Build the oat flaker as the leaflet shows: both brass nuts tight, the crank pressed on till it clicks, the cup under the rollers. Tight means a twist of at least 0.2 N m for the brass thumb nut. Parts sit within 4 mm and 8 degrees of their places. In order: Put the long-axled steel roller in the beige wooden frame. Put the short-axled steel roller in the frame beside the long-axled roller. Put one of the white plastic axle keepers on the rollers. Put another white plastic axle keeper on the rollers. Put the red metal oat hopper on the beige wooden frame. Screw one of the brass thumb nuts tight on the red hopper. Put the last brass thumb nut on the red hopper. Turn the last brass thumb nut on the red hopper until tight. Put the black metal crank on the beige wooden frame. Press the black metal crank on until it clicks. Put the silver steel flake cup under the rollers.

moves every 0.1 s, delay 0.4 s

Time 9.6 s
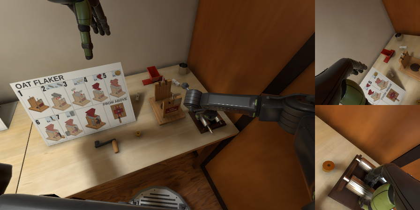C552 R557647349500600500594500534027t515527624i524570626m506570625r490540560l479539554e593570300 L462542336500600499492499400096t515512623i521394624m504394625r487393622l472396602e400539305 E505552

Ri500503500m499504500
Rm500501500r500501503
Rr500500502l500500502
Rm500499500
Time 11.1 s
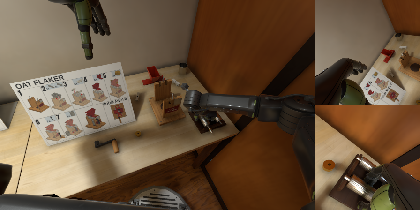C552 R557648349500600500594500534041t515519624i524575626m506575626r490540566l479539559e593571300 L462542336500600499492499400096t515512623i521394624m504394625r487393622l472396602e400539305 E505552

Rt500504500i500494500m500494500
Rt500504500i500499500m500500499
Rt500504500
Rt500505499i499495499m500496499
Rt501516495i499488497m499488497r500500498l500500498
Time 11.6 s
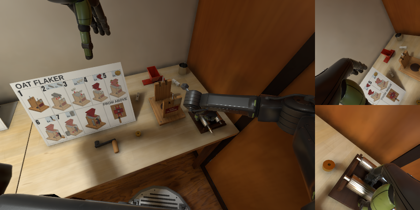C552 R557648349500600500594500534031t515524624i524570626m506570626r490540566l479539559e593571300 L462542336500600499492499400096t515512623i521394624m504394625r487393622l472396602e400539305 E505552

Rt502527490i498481495m499482494r500500497l501500497
Rt503532487i498481493m499482492
Ri497481494m499482493r500500497l501501497
Rr500500497
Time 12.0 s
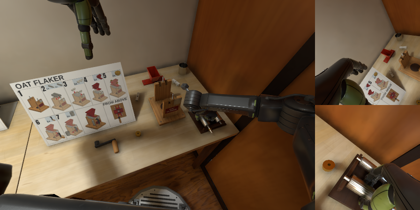C552 R557648349500600500594500534027t515527624i524569626m507569625r490540566l479539559e593571300 L462542336500600499492499400096t515512623i521394624m504394625r487393622l472396602e400539305 E505552

Ri497482494l500500498
Rr500500497l500500498
hold
Rr499500497l500501498
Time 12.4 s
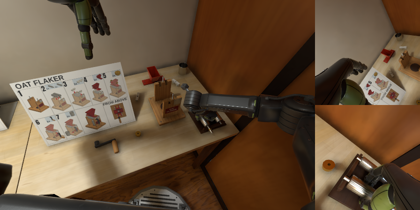C552 R557648349500600500594500534023t515528624i524566625m506566625r491540562l479540556e592571300 L462542336500600499492499400096t515512623i521394624m504394625r487393622l472396602e400539304 E505552

hold
R500497498
Rr500501499l500501498
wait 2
R500485499r500501499
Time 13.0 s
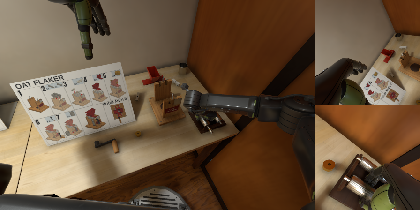C552 R557648348500600500594500534023t515528624i523566626m505566626r490540558l478541552e593571300 L462542336500600499492499400096t515512623i521394624m504394625r487393622l472396602e400539304 E505552

R500472499
R499460500500500501500
R497453501500500502500r500502499
R492448503499500504500
R487448505498500505500
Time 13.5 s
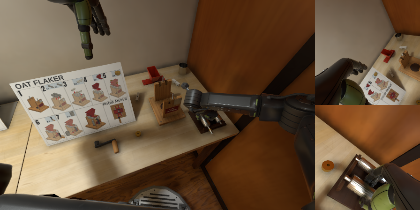C552 R557643348500600500594500534024t515528624i523566626m505566626r490541557l478542551e594568300 L462542336500600499492499400096t515512623i521394624m504394625r487393622l472396602e400538304 E505552

R485449506497500507500e497470505
R482450507496500508500e493462507
R477453509497500509500e486463508
R470459511497500509500
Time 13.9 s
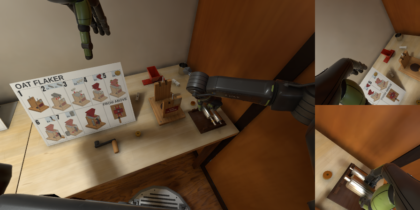C552 R554623350494600499594506534024t515528624i523566626m505566626r490543556l478542551e596558301 L462542336500600499492499400096t515512623i521394624m504394625r487393622l472396602e400539304 E505552

R463471513496500509500
R456482517497499509500
R453492518497499509500
R452495518497500509500
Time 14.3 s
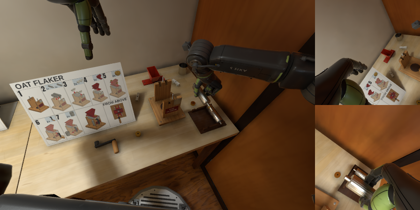C552 R543603354481598493592520533023t515528624i523566626m505566626r490543556l478542551e591544304 L462542336500600499492499400096t515512623i521394624m504394625r487393622l472396602e400538304 E505552

R453496517498500509500
R457499515498500508500
R472510510499500505500
R487523504500500503500
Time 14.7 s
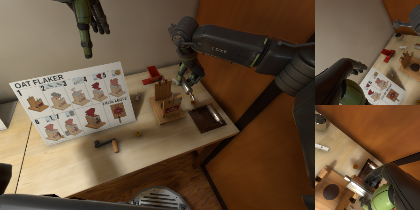C552 R522599362468594488588534532023t515528624i523566626m505566626r490543556l478542551e574544310 L462541336500600499492499400096t515512623i521394624m504394625r487393622l472396602e400538304 E505552

R498526501
R502521499
R502510499
hold
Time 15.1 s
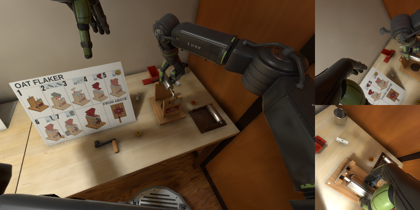C552 R509604367460591485585542531023t515528624i523566626m505566626r490543556l478542551e562548312 L462541336500600499492499400096t515512623i521394624m504394625r487393622l472396602e401538304 E505552

R501497498
hold
R502498498
R502503499498499499500
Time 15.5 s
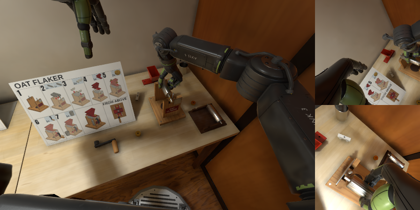C552 R508611367460591486585542531023t515528624i523566626m505566626r490543556l478542551e561551312 L462541336500600499492499400096t515512623i521394624m504394625r487393622l472396602e400538304 E505552

R501508499497497499500
R501506499
hold
hold
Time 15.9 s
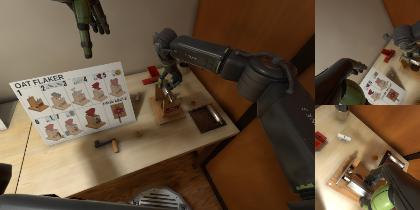C552 R508612367461591485585542531023t515528624i523566626m505566626r490543556l478542551e561552312 L462541336500600499492499400096t515512623i521394624m504394625r487393622l472396602e400538304 E505552

hold
hold
hold
hold
R501497498t502531488m500482492
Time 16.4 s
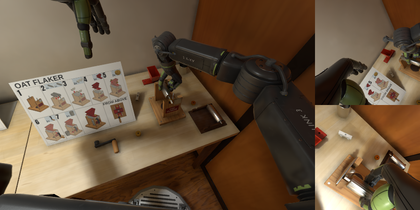C552 R508614367461591482585542532023t515528624i523566626m505566626r490543556l478542551e560553312 L462541336500600499492499400096t515512623i521394624m504394625r487393622l472396602e400538304 E505552

hold
R502497498
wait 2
R501500499
R501502499
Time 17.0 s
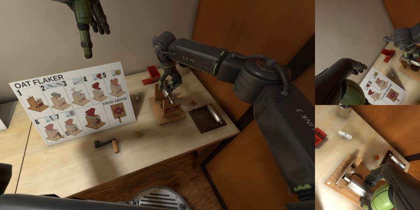C552 R508614367461591482585542532023t514528624i523566626m506567626r490543556l478542551e560553312 L462541336500600499492499400096t515512623i521394624m504394625r487393622l472396602e400538304 E505552

R501503499
R502502500500501500500
R502502499
R501503498
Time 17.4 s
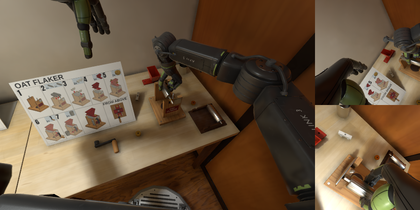C552 R508615367461591482585542532023t514528624i524566626m506567626r490543556l478542551e560554312 L462541336500600499492499400096t515512623i521394624m504394625r487393622l472396602e400538304 E505552

R501503498
R501503499
R501502499
R502502499
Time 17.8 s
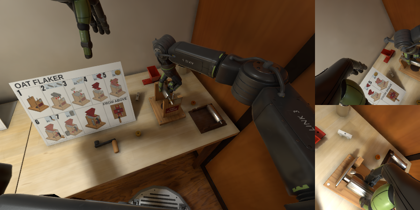C552 R508618367461591483585542531023t515528624i523566626m506566626r490543556l478542551e560555312 L462541336500600499492499400096t515512623i521394624m504394625r487393622l472396602e400538304 E505552

R502502499
R502503498
hold
hold
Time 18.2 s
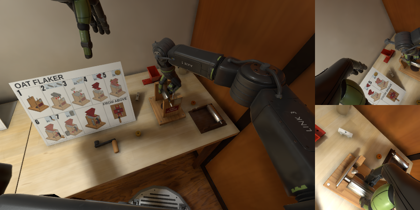C552 R508620367461591483585542531023t514528624i523566626m506567626r490543556l478542551e559556312 L462541336500600499492499400096t515512623i521394624m504394625r487393622l472396602e400538304 E505552

R501497499
hold
hold
hold
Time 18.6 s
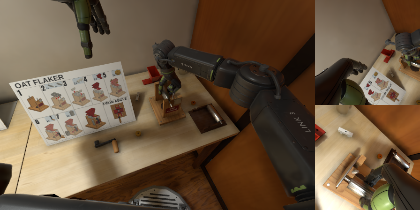C552 R508621367461591483585542532023t515528624i523566626m506566626r490543556l478542551e559557312 L462541336500600499492499400096t515512623i521394624m504394625r487393622l472396602e400538305 E505552

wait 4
R501499498t503525491i498485495m500486494
Rt501510498i499494499m500494498
Rt500499500i500501500m500501500
Rt500497500i500503500m499503500
Rt500496500i500505500m500505500
Rt500489499i500511499m500511499r500499502l500499501
Rt500491500i500509499m500509499r500498506l500498505
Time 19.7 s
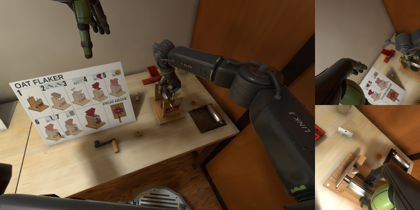C552 R508621367461591483585542531025t515527624i523567626m507567626r490543556l478542551e559557312 L462541336500600499492499400096t515512623i521394624m504394625r487393622l472396602e400538305 E505552

Rt500494500i500505500m500505500r500499505l500499504
Rr500499503l501499506
Rm500499500r500498504
Rt500501500i500499500l501499504
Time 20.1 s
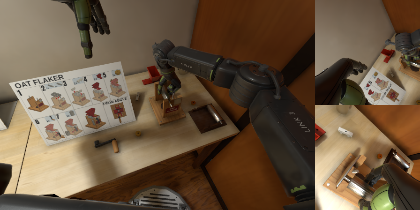C552 R508621367461591483585542532040t515520624i524575625m506575626r490542557l478541551e559557312 L462541336500600499492499400096t515512623i521394624m504394625r487393622l472396602e400538305 E505552

Rl500500502
Rr500500502
R502497499t500498500i500502500m500502500l500500501
R505490501r500501501
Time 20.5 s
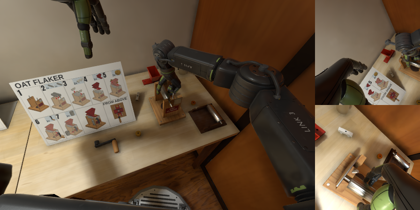C552 R508621367461591483585542532046t515516624i523577626m506577626r490540563l479539558e559557312 L462541336500600499492499400096t515512623i521394624m504394625r487393622l472396602e400538305 E505552

R509481503m500502500r500501501
R512473503
R512467503
R512464502501500500500
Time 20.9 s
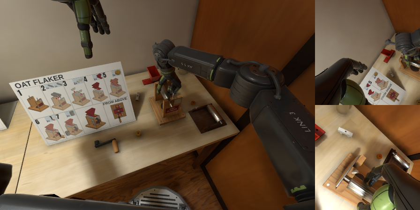C552 R509620367461591483585542532048t515516624i524578626m506578625r490540565l479539560e559556312 L462541336500600499492499400096t515512623i521394624m504394625r487393622l472396602e400538305 E505552

R513467500501500498500
R524484494502500494500
R537503488505500489500
R544515484506500486500
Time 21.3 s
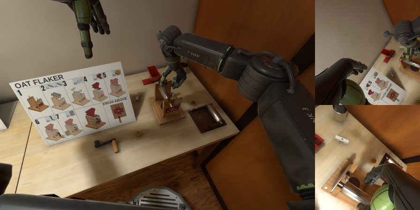C552 R514607370461591483585542532049t515515624i524579626m506579625r490540566l479539560e563549312 L462541336500600499492499400096t515512623i521394624m504394625r487393622l472396602e400538305 E505552

R545517484506501486500
R545518484506501486500
R544518484505500485500
R543518484505500485500
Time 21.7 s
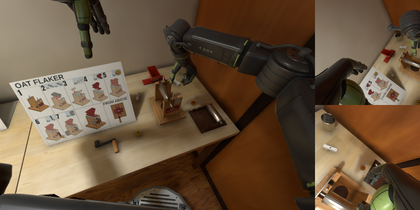C552 R528606366475596489590527534049t515515624i524579626m506579625r490540566l479539560e574546310 L462541336500600499492499400096t515512623i521394624m504394625r487393622l472396602e400538305 E505552

R544518484506500485500
R544518484506500486500
R543519485505501486500
R536523487504501488500
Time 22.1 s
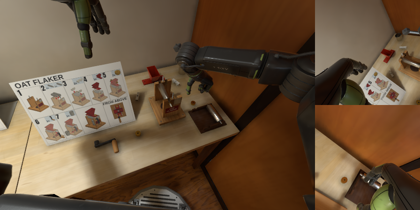C552 R548614360497600498594504535049t515515624i524579626m506579625r490540566l479539560e586547307 L462541336500600499492499400096t515512623i521394624m504394625r487393622l472396602e400538305 E505552

R528528491503500491500
R516527495502500495500
R506523498
R500513499
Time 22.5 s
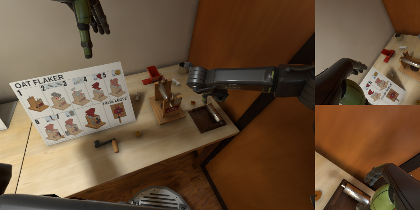C552 R567623355517598506592482534049t515515624i524579626m506579625r490540566l479539560e593550303 L462541336500600499492499400096t515512623i521394624m504394625r487393622l472396602e400538305 E505552

R500504499
hold
hold
hold
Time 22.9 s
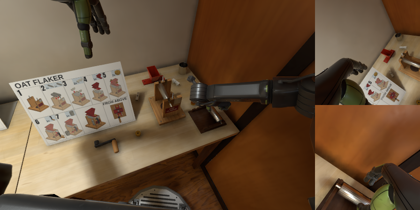C552 R571633354521597508591477533049t515515624i523579626m506579625r490540566l479539560e593556303 L462541336500600499492499400096t515512623i521394624m504394625r487393622l472396602e400538305 E505552

hold
R500499500
hold
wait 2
R501508500
